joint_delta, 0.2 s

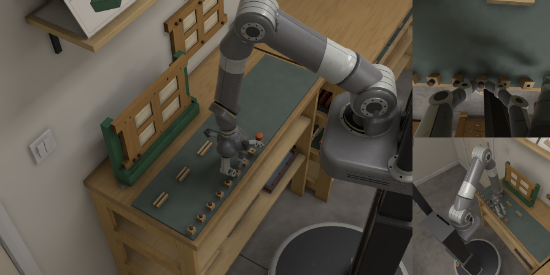R joints -10 50 -8 122 24 21 76, 441 27 45, -13 4 -99, -27 -96 0, 15, tips 0 -20 176, 30 125 157, 0 18 178, -30 124 157. Torso joints 954. Base. Camera 113 1133 1505, 24 -62 -75, -95 -31 -5

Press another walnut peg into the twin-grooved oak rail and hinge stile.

R500500500500499501499485t500505498i500494505m500492497r500495504 B500500500
